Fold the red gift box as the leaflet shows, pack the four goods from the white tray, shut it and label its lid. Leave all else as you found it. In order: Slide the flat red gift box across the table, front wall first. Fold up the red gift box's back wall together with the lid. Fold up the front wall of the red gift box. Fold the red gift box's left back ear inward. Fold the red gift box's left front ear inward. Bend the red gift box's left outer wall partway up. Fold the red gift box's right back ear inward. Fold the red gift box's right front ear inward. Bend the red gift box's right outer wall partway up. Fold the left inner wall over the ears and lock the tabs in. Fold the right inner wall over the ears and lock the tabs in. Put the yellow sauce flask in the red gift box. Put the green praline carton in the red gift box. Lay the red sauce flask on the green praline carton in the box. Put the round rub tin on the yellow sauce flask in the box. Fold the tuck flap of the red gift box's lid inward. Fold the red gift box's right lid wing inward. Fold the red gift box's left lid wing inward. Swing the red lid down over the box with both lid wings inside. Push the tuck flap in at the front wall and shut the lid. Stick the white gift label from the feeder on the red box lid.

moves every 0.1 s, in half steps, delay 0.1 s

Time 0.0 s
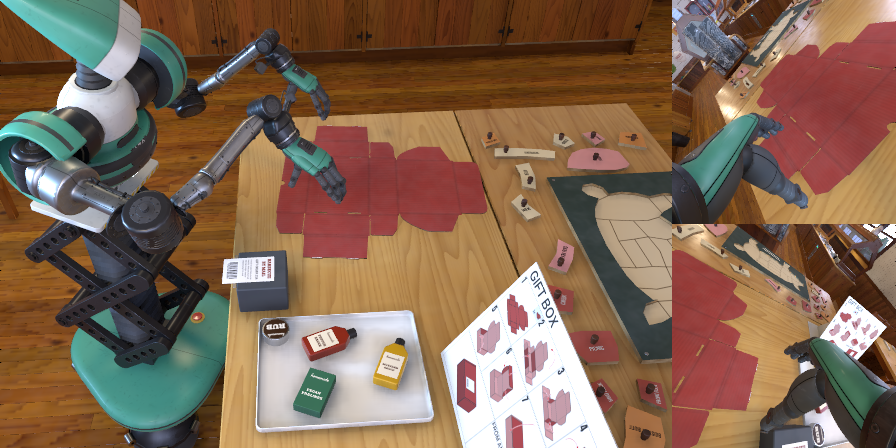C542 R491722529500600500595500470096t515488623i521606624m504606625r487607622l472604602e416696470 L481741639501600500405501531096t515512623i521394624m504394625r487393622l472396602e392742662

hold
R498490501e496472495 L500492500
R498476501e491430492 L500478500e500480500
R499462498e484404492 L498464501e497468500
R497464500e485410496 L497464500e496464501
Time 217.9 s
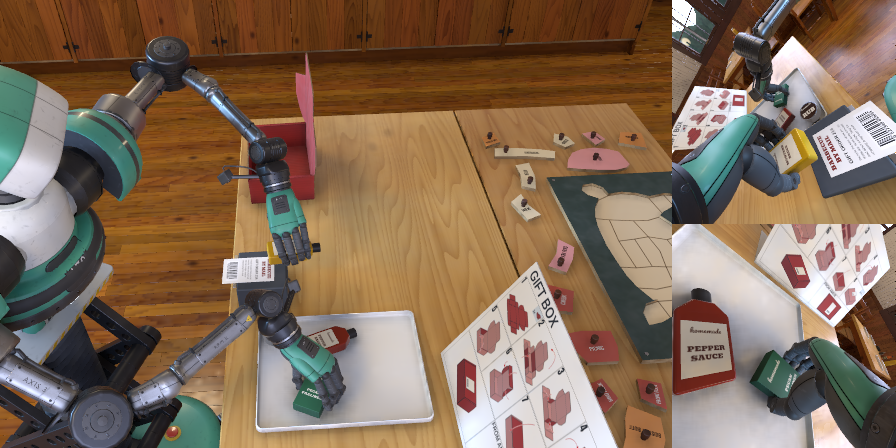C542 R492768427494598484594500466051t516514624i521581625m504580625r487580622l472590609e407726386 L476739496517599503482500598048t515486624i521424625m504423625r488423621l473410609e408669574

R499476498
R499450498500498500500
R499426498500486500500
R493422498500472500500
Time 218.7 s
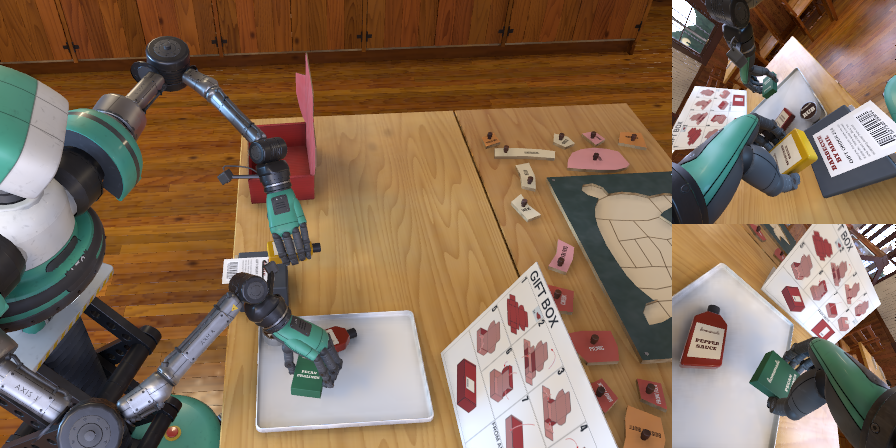C542 R489749426499598483600499494051t516514624i521580626m504580626r487580622l472590609e406723376 L476739496517599503482500598048t515486624i521424625m504423625r488423621l473410609e408669574

R458472481501446502500
R456476481501444502500
R454482479501444502500t499512499m500497499
R453484477500446500500
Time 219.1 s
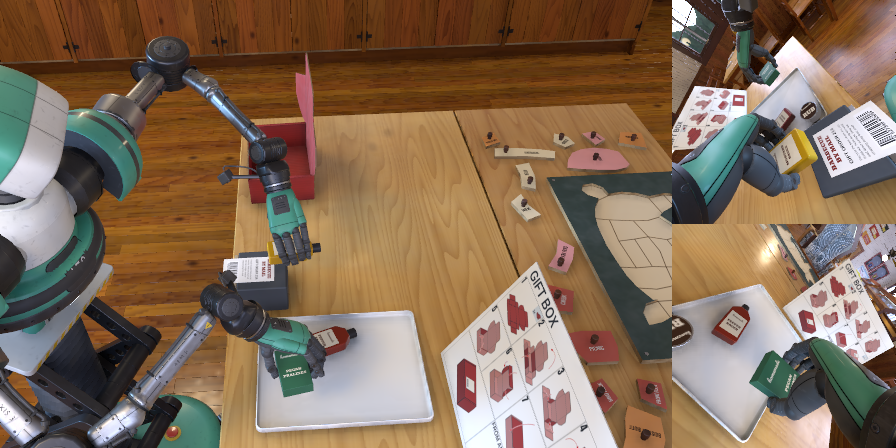C542 R481743422506598484594499533051t516514624i521580626m504580626r487580622l472590609e399721363 L476739496517599503482500598048t515486624i521424625m504423625r488423621l473410609e408669574

R452488476500446500500 Lt501488499
R450490477500446503500
R453494477500448503500
R457496479501452502500
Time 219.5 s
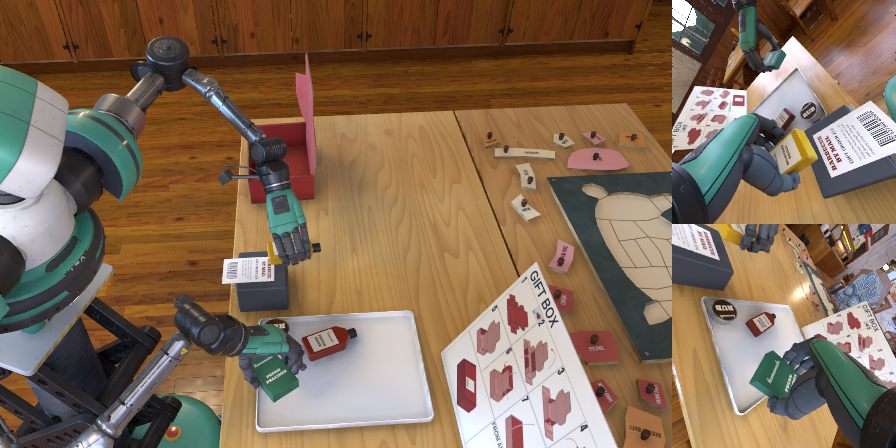C542 R471740418512598487574500567051t515514625i521580626m504580625r487580622l472590609e390719352 L476739496517599503482500598048t515486624i521424625m504423625r488423621l473410609e408669574

R460498480501454502500
R463498480501456502500
R461498481500458503500
R465498484500462503500
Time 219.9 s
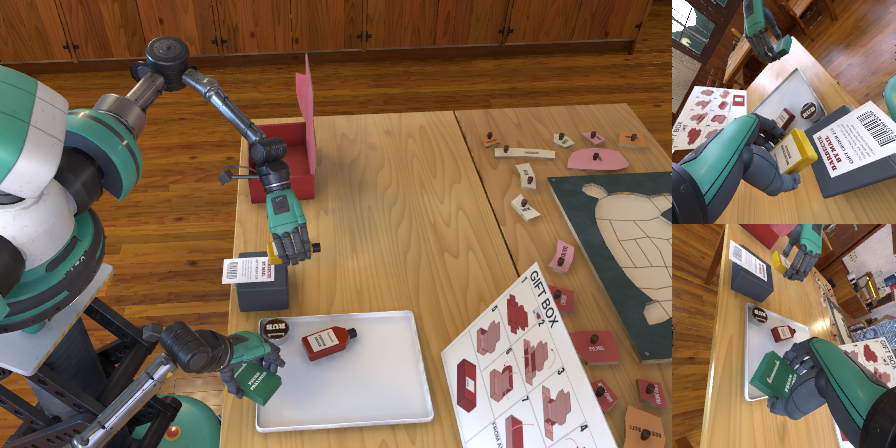C542 R463739414516598492547499588051t515514625i521580626m504580625r487580622l472590609e383717346 L476739496517599503482500598048t515486624i521424625m504423625r488423621l473410609e408669574

R479498488501476502500
R492500496
R500500500500498500500
hold
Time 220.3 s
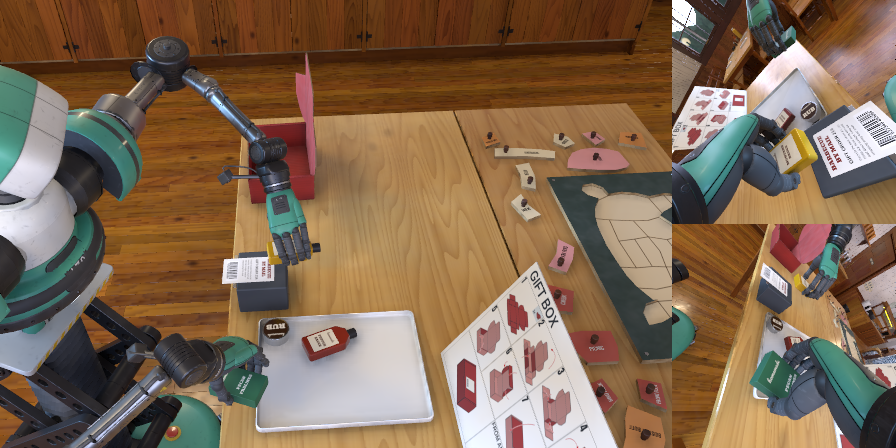C542 R458739412517598495530499595051t515514625i521580626m504580625r487580622l472590609e380717343 L476739496517599503482500598048t515486624i521424625m504423625r488423621l473410609e408669574

hold
B500501501
B499506508
B497514520
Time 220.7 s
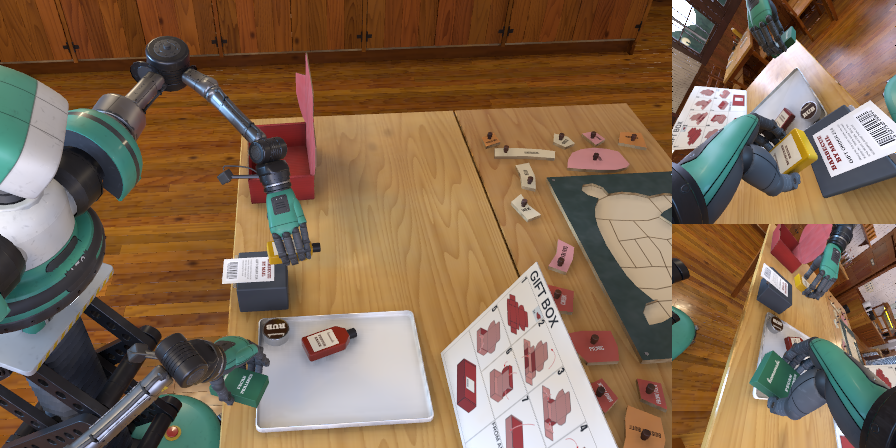C542 R458739412517598495530499596051t515514625i521580626m504580625r487580622l472590609e381717344 L476739496517599503482500598048t515486624i521424625m504423625r488423621l473410609e408669574

B494525535
B492534548
B490541557
B488545563
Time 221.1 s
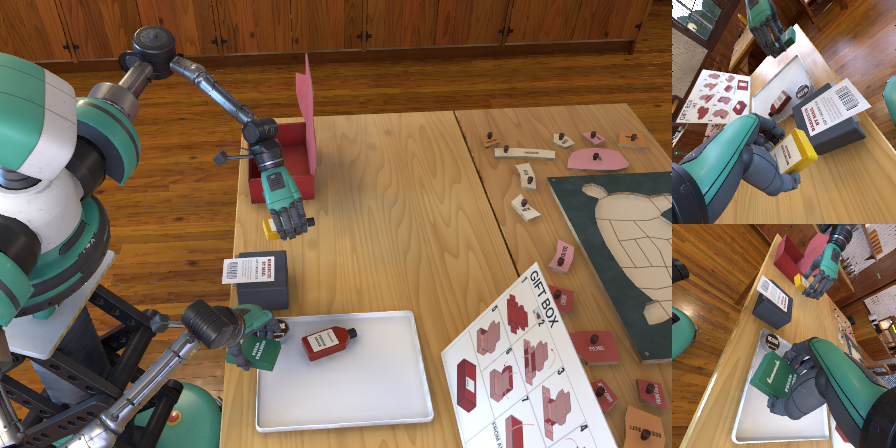C542 R464739440517598498517499599051t515514625i521580626m504580625r487580622l472590609e396717362 L471739526516599505469500595048t515486624i521424625m504423626r488423621l473410609e393669594

B488547566
B488546566
B489542561
B491536552
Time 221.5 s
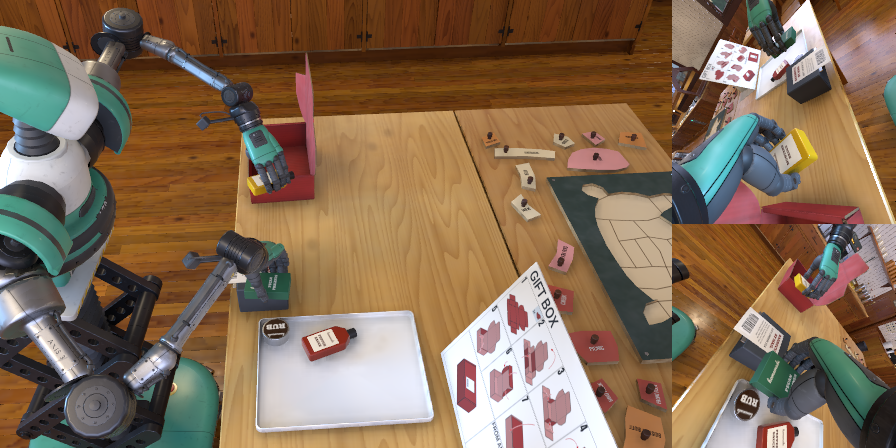C542 R466739476517598500500500600051t515514625i521580626m504580625r487580622l472590609e410717384 L458739562515599508453500588048t515486624i521424625m504423626r488423621l473410609e373669613

B493528540
B496519527
B498509513
L501498492503500500500 B500505503
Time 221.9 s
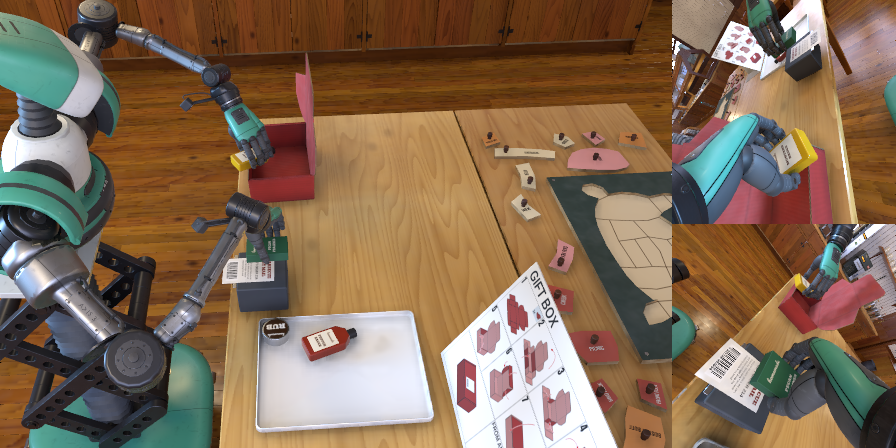C542 R463739500518598502489500599051t515514625i521580626m504580625r487580622l472590609e420717406 L446739584515599509444501583048t515486624i521424625m504423626r488423621l473410609e353669628

L502498493 B500508499
B501516499
B500525500
B500532500
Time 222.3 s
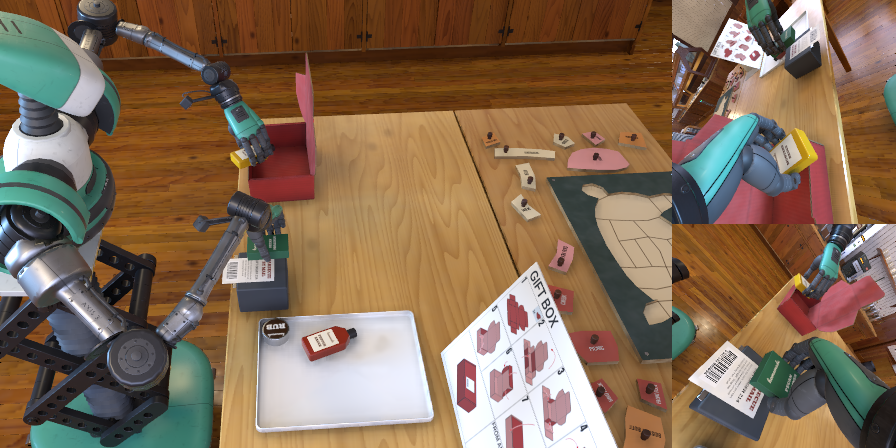C542 R463739504517598503489499599051t515514625i521580626m504580625r487580622l472590609e419717411 L446739588514598510444499583048t515486624i521424625m504423626r488423621l473410609e353669634

B500538500
B501542500
B501547500
B501551500
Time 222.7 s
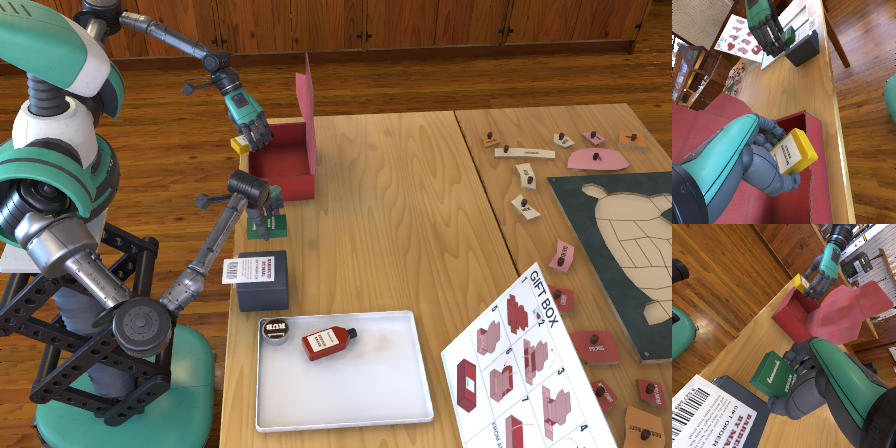C542 R461739519517598502489499599051t515514625i521580626m504580625r487580622l472590609e418717424 L445739604514598510444500583048t515486624i521424625m504423626r488423621l473410609e351669646

B500555500
B500557501
B501559501
B501559500
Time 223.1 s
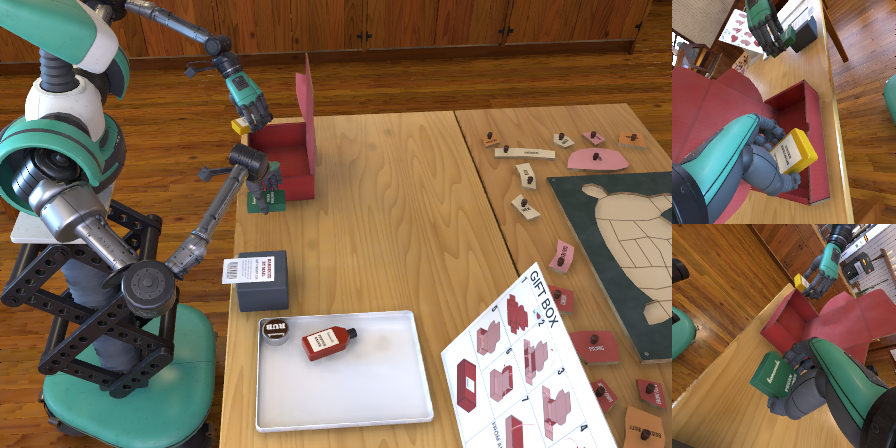C542 R459739546518598502489500599051t515514625i521580626m504580625r487580622l472590609e415717453 L442739630514598510444500583048t515486624i521424625m504423626r488423621l473410609e348669675

B501559500
B501557500
B501555501
B500552500
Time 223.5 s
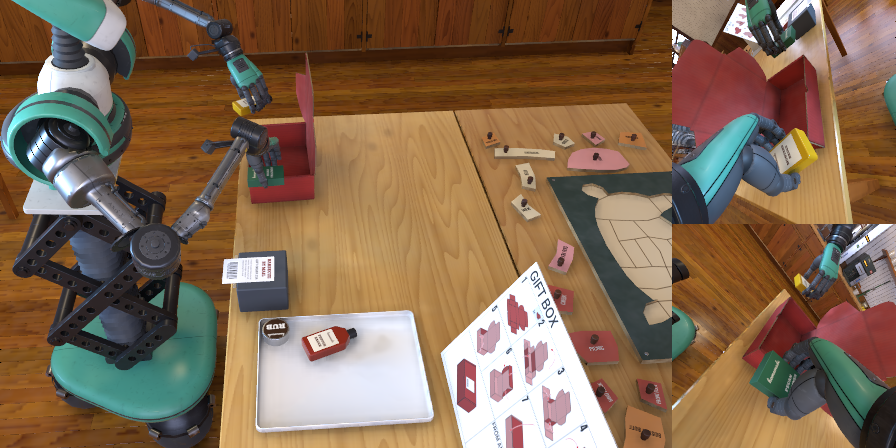C542 R457739567517598502489500599051t515514625i521580626m504580625r487580622l472590609e414717471 L440739652514598510444500583048t515486624i521424625m504423626r488423621l473410609e347669693

B500549500
B500544500
B501538501
B501531500
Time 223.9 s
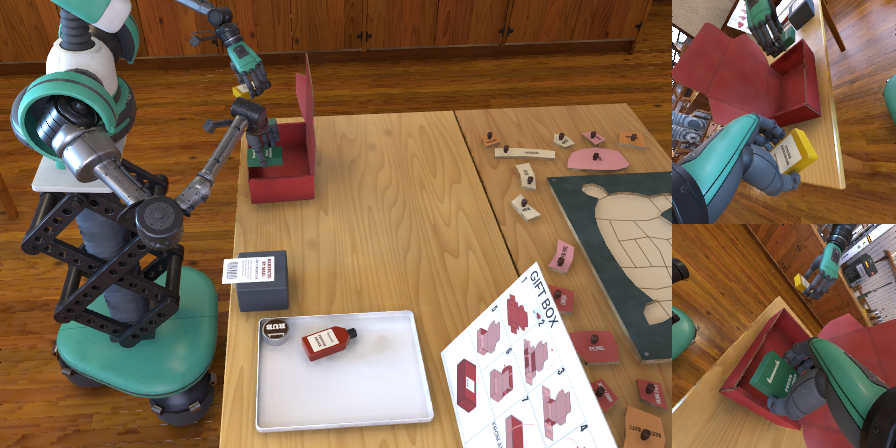C542 R454739590518598502489500599051t515514625i521580626m504580625r487580622l472590609e411717496 L438739674514599510444500583048t515486624i521424625m504423626r488423621l473410609e344669718

B500525500
B500518500
B500511500
hold
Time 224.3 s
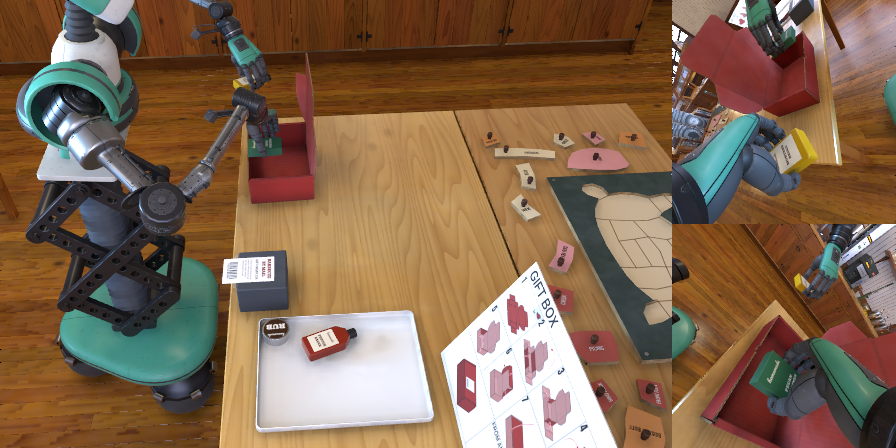C542 R454739598518598502489500599051t515514625i521580626m504580625r487580622l472590609e411717504 L437739682514598510444500583048t515486624i521424625m504423626r488423621l473410609e343669726

hold
hold
R499498498 L499498498
hold
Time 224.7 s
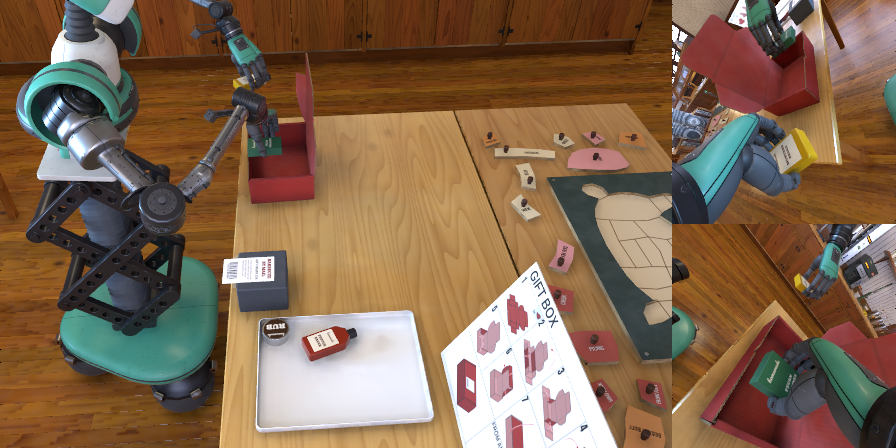C542 R454739597517598502489500599051t515514625i521580626m504580625r487580622l472590609e410717504 L437739681514598510444500583048t515486624i521424625m504423626r488423621l473410609e343669726

hold
hold
hold
R537518503
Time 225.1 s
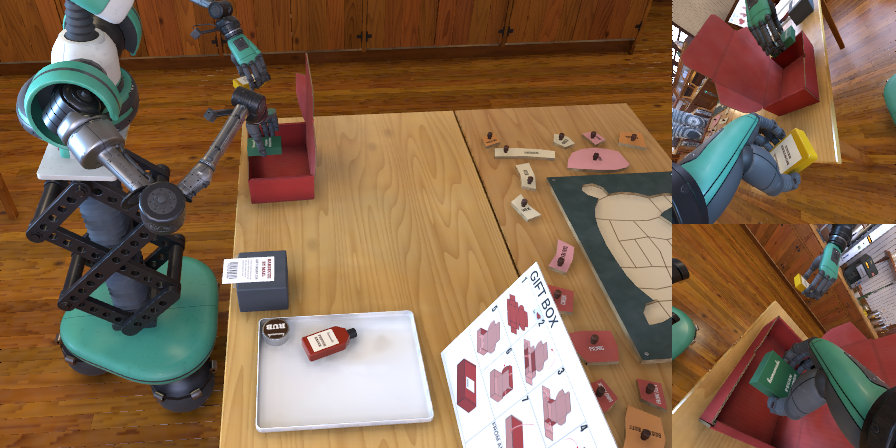C542 R454739597517598502489500599051t515514625i521580626m504580625r487580622l472590609e410717504 L437739682514598510444500583048t515486624i521424625m504423626r488423621l473410609e343669726

R568540504
R556568505
R522586503
R502590499
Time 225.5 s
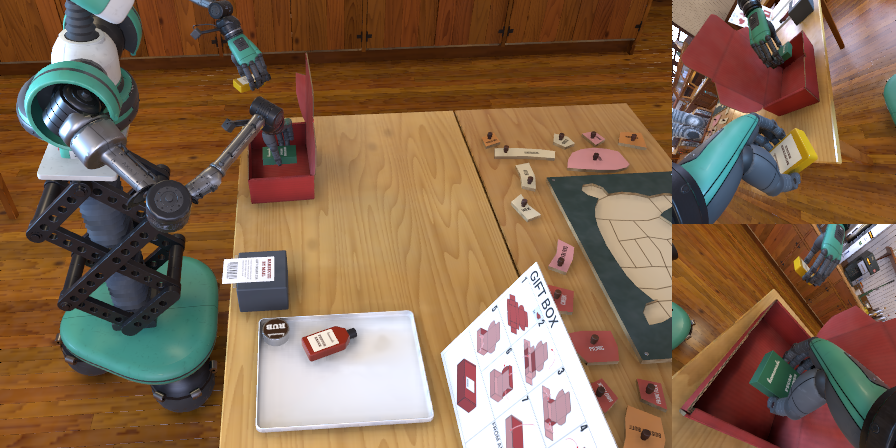C542 R464750598517599502489500599051t515514625i521580626m504580625r487580622l472590609e412719508 L437739682514598510444500583048t515486624i521424625m504423626r488423621l473410609e343669726

R498580497
R497560500
R498540501
R500524500
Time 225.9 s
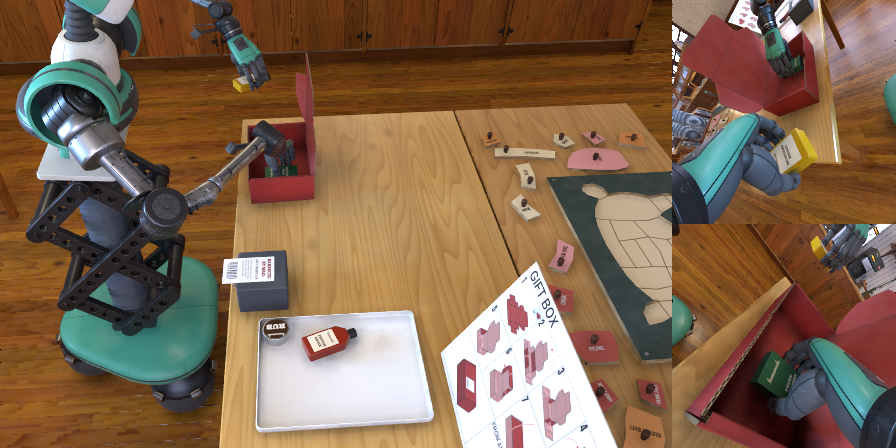C542 R464765598517598502489499599051t515514625i521580626m504580625r487580622l472590609e408724509 L437739682514598510444500583048t515486624i521424625m504423626r488423621l473410609e343669726

R499516498
Rt501512499r501498499
hold
R500500500
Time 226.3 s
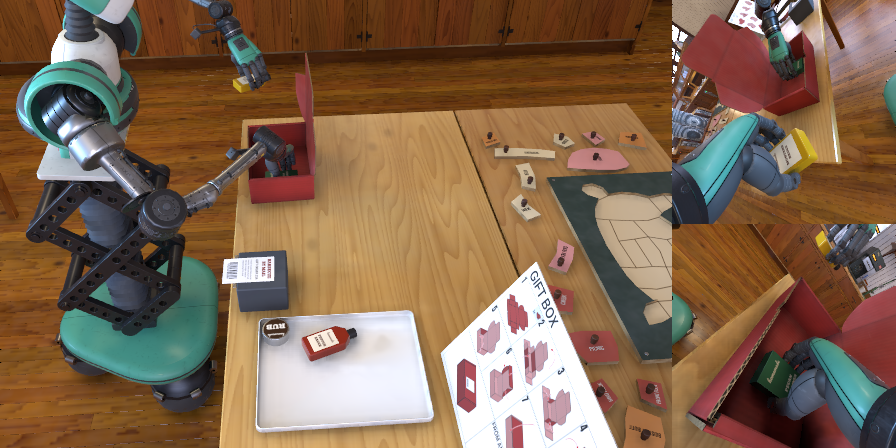C542 R464768598517598502489499599051t516514625i521580626m504580625r488580622l472590609e408725509 L437739682514598510444500583048t515486624i521424625m504423626r488423621l473410609e343669726

hold
Rt500509499i500495499m500498500r500499500
Rt500503500i500498500m500499500
Rt500499500i500501500m500501500r500501500
Rt500499500i500501500m500501500l500501499
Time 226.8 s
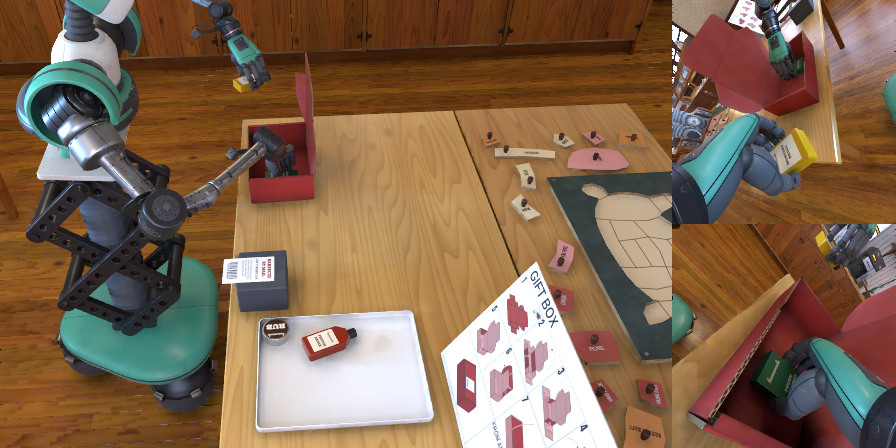C542 R464768598517598503489499599053t516512625i521581626m504581625r488580621l472590609e408725509 L437739682514598510444500583048t515486624i521424625m504423626r488423621l473410609e343669726

Rt500499500i500502500m500502500r500502500l500502499
Rt500498500i500503500m500503500r500503500l500504499
Rt500494500i500506500m500506500r500506500l499507498
Ri500507500r500506500
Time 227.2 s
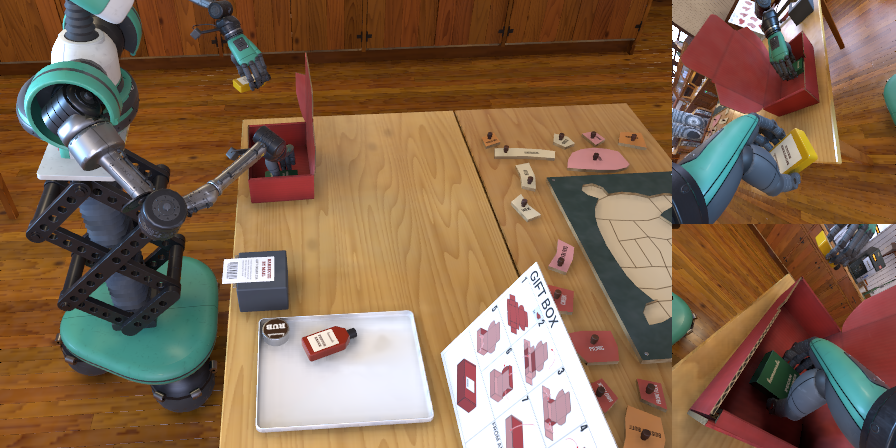C542 R464768598517598502489499599060t516509625i521584626m504584625r488584621l472593608e408725509 L437739682514598510444500583048t515486624i521424625m504423626r488423621l473410609e343669726

Rt499497500i500506500l500501499
Ri500501500l500499500
Rl500499500
Ri500498500l499500500
